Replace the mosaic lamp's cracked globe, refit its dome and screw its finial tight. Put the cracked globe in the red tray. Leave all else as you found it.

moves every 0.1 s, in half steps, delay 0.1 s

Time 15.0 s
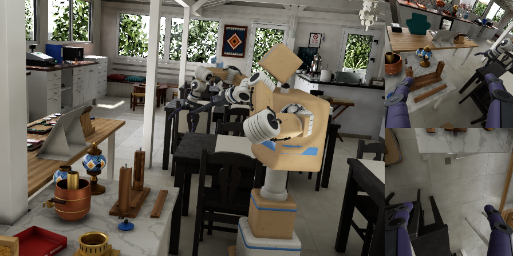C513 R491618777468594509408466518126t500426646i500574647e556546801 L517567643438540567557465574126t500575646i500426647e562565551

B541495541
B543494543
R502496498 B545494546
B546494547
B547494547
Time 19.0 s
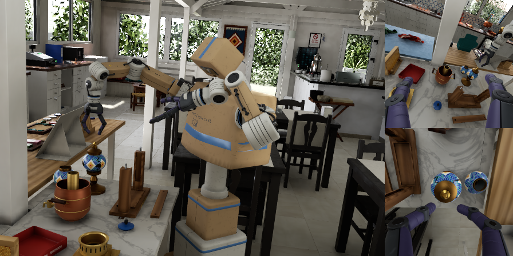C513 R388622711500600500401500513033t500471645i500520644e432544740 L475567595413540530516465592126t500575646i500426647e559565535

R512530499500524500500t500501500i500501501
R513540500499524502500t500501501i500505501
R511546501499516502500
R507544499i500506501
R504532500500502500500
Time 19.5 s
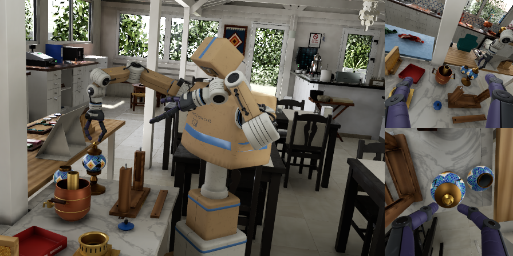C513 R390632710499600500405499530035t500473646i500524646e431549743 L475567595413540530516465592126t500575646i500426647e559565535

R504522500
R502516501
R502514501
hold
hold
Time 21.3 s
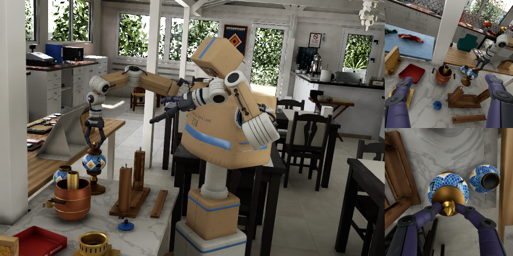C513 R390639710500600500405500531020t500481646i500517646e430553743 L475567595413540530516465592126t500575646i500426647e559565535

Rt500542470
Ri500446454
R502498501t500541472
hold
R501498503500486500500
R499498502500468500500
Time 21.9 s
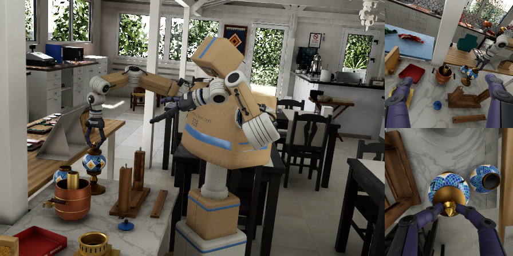C513 R391639710500600500405499531017t500483645i500517646e430553743 L476567595413540530516465592126t500575646i500426647e559565535

R499498502500456500500e502490492
R500498500499452502500
R501498498499464502500
hold
hold
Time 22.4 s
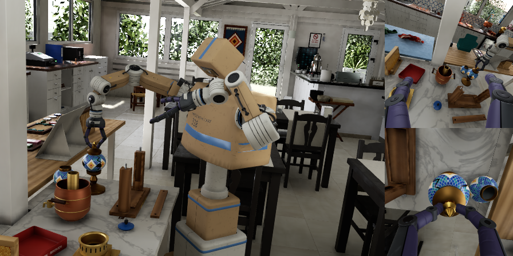C513 R390639710499600500400499499017t500484645i500517646e430552743 L475567595413540530516465592126t500575646i500426647e559565535

R503498499500454500500
R503498499500412500500
R504498500500394500500
R504498500500392500500e498500495
R504498500501394498500
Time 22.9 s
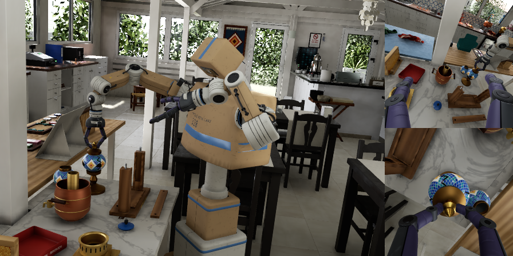C513 R390639711499600500414499449017t500484645i500518646e431550743 L475567595413540530516465592126t500575646i500426647e559565535

R504498500501392498500
R504498500500394500500e496506494
R506496501500390500500
R505498503500392500500e496506494
R504498502500390500500
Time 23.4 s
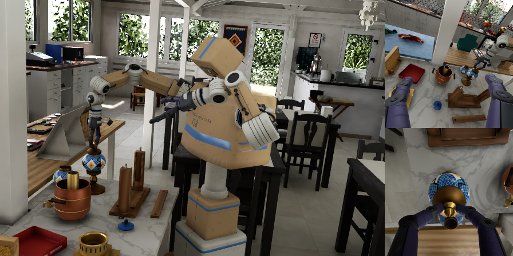C513 R390639711500600499492499400017t500484645i500518646e430551743 L475567595413540530516465592126t500575646i500426647e559565535

R505498503500392500500e497504492
R505498503502392501500
R504498502502392501500e496504489
R503498504502394501500
R503498504502392501500e496502489
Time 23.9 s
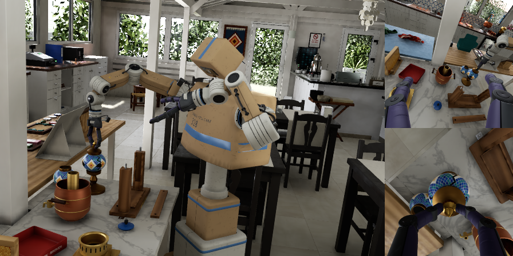C513 R390639710500600499578499438017t500484645i500517646e430551743 L475567595413540530515465592126t500575646i500426647e559565535

R503498504502394501500
R503496504500394500500e497504492
R501496503500392500500
R501498503502394501500e498500490
R501498503501392503500
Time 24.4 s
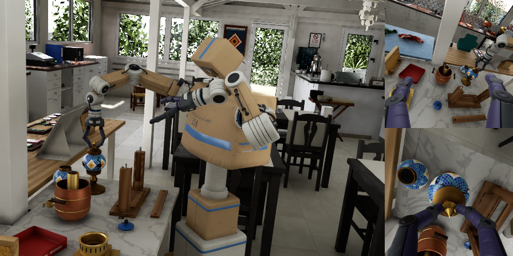C513 R390639710501600500596499529017t500484645i500518646e430551742 L475567595413540530516465592126t500575646i500426647e559565535

R501498503500394500500e498504495
R501496503500392500500
R501496503499394502500e497504496
R502498501499392502500
R502498501499394502500e497504496
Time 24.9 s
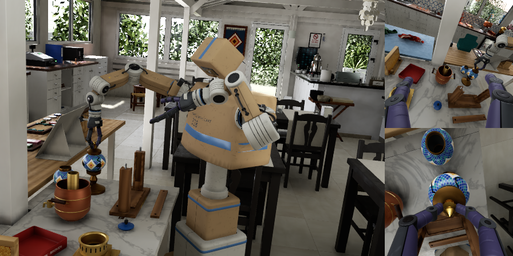C513 R390639710500600501528499596017t500484645i500517646e430550742 L475567595413540530516465592126t500575646i500426647e559565535

R500496500499392502500
R500496500500394500500
R500496500500402500500
R503496499499434502500
R503496499499474502500
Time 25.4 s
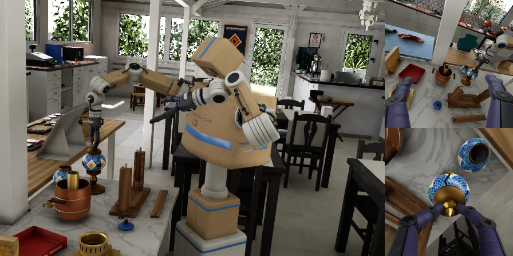C513 R390639710500600501439499579017t500484645i500517646e430549741 L475567595413540530516465592126t500575646i500426647e559565535

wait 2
Rt500532482i500454468
Rt500512496i500481493
Rt500499500i500501500
Rt500497500i500503500
R501498498t500496500i500504500
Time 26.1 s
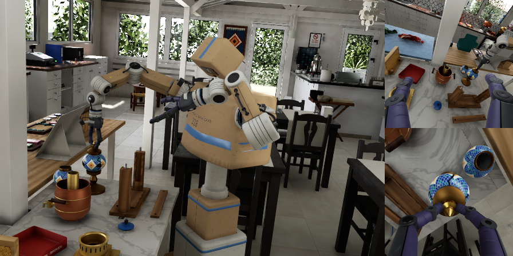C513 R390639710499600501430499572020t500482646i500519646e431548742 L475567595413540530516465592126t500575646i500426647e559565535

Rt500493500i500506500
hold
hold
R504496502500508500500i500501500
R504496502500546500500
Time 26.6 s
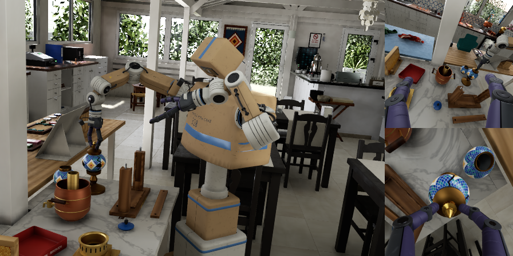C513 R390639710499600500431499572035t500474646i500525646e431548742 L475567595413540530516465592126t500575646i500426647e559565535

R502498501500588500500
R502498501500610500500
R504498502500612500500
R504496502500612500500
R504496502500612500500
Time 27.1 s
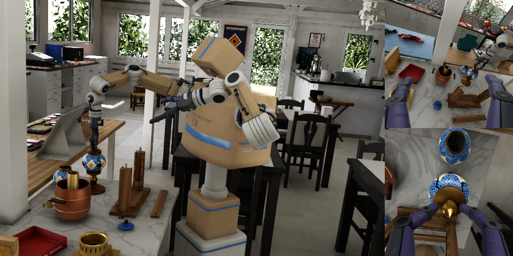C513 R390639710500600501507499600035t500474646i500526646e430552742 L475567595413540530516465592126t500575646i500426647e559565535

R502496501500614500500
R502498501500612500500e497504492
R502498501500614500500
R504496500500612500500e499498493
R504496502500614500500
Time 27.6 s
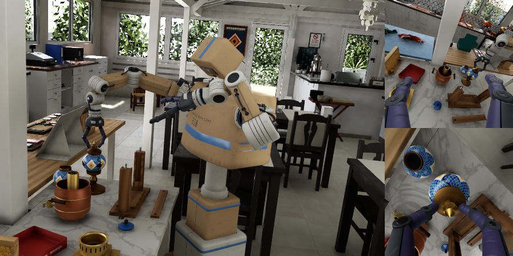C513 R390639710500600500589499545035t500474646i500526646e429554743 L475567595413540530516465592126t500575646i500426647e559565535

R504496502500614500500e499498493
R504498502500612500500
R503496499500614500500e498502495
R502496501500612500500e500496496
R504498500500614500500
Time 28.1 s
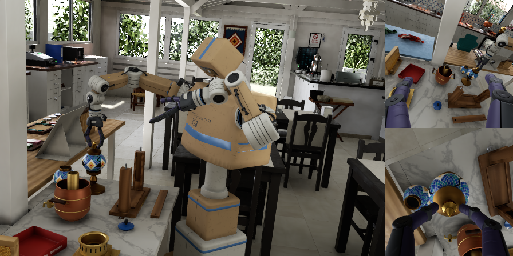C513 R390639710501600500584499445035t500474646i500526646e430554743 L475567595413540530516465592126t500575646i500426647e559565535

R504498500500612500500e498502495
R504496502500612500500
R502496501500614500500e500498496
R504498502500616500500
R503496499500614500500e500496496
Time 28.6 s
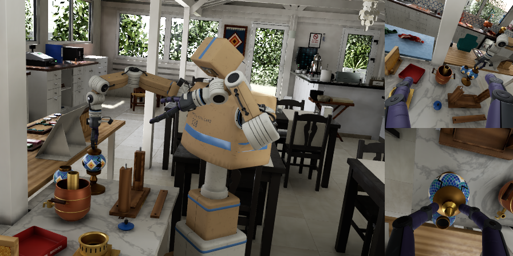C513 R390639711500600500496500400035t500474646i500526646e430554744 L475567595413540530516465592126t500575646i500426647e559565535

R504496502500612500500
R502496501499612502500e499500497
R504498502500614500500
R503498499500616500500e498504495
R503498499500612500500e500498496
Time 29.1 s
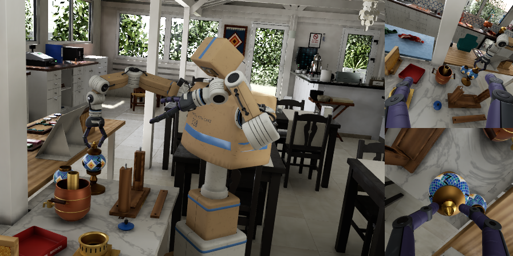C513 R390639711500600500412500453035t500474646i500526646e430555744 L475567595413540530516465592126t500575646i500426647e559565535

R502496501499614502500
R502496501499604502500
R504498502500566500500e498504495
R504498502500526500500
hold
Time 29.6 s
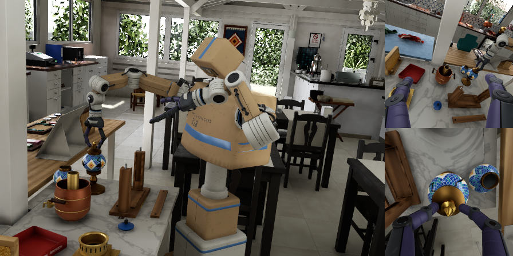C513 R390639711499600500405499532035t500474646i500526646e429556744 L475567595413540530516465592126t500575646i500426647e559565535

hold
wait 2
Rt500505500i500495500
hold
Rt500505500
Rt500505500i500495500
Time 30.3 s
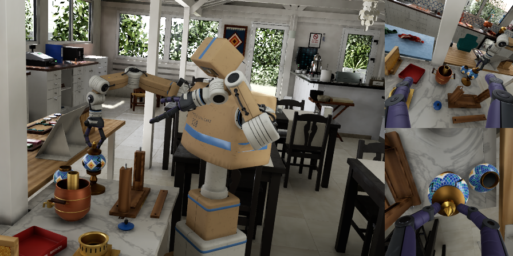C513 R390639711499600500405499532027t500478646i500522646e430555744 L475567595413540530516465592126t500575646i500426647e559565535

Rt500502500i500495500
Rt500499500
Rt500501500i500499500
Rt500510497i500488496
Rt500519493i500478490
Rt500523490i500470485
R503496499500476500500
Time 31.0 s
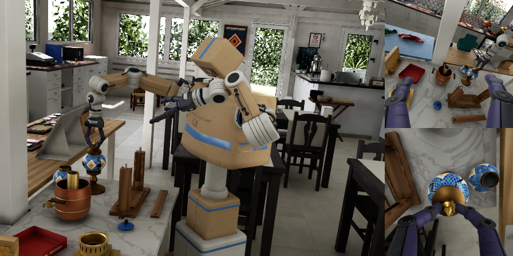C513 R390639711499600500405499532019t500481646i500517646e430555744 L475567595413540530516465592126t500575646i500426647e559565535

R503496499500432500500t500522490i500470485
R502496501500400500500
R503496499500386500500e501484489
R503496499500388500500
R503494499500388500500
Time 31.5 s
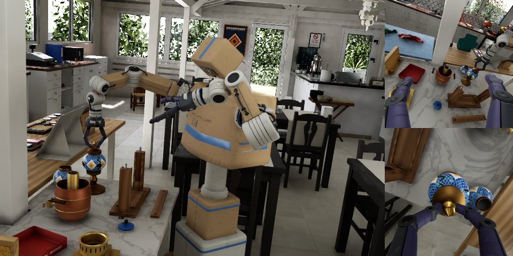C513 R390639710500600500408500461019t500482646i500517646e430553744 L475567595413540530516465592126t500575646i500426647e559565535

R503494499500386500500
R503496499500386500500
R503496499500386500500
R504494500500384500500
R504494500500386500500e499500493
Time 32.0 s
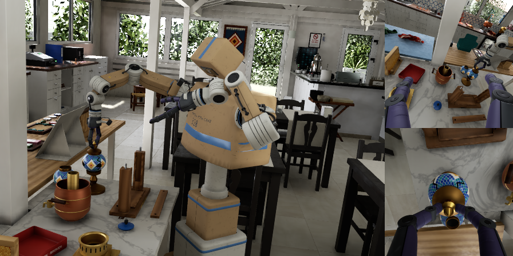C513 R390639710500600499488499401019t500482646i500517646e430551742 L475567595413540530516465592126t500575646i500426647e559565535

R504496502500388500500
R504496502500390500500e497502492
R504494502500388500500e497502492
R504496502500386500500
R504496502501386503500e497502492
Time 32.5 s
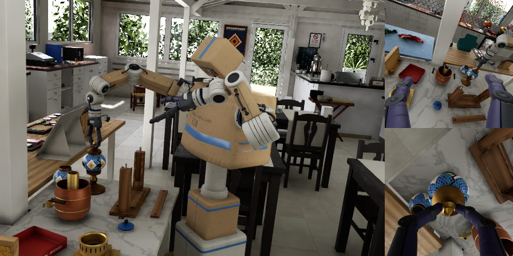C513 R390639710501600500579499439019t500482646i500517646e430550742 L475567595413540530516465592126t500575646i500426647e559565535

R504494502499388502500
R504494502500386500500e498504495
R504496502502390501500
R504496502500388500500e499500493
R504494502500388500500
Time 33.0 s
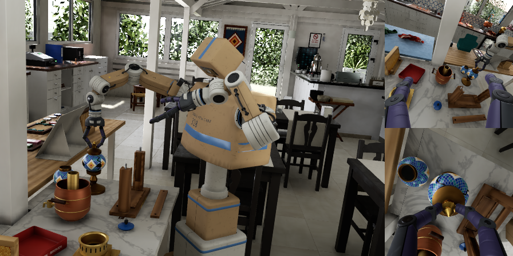C513 R390639710501600501593499537019t500482646i500517646e430550742 L475567595413540530516465592126t500575646i500426647e559565535

R502494501499386502500e499500497
R502494501499386502500
R502494501500388500500e499504497
R502494501500386500500
R502494501500386500500e498506499
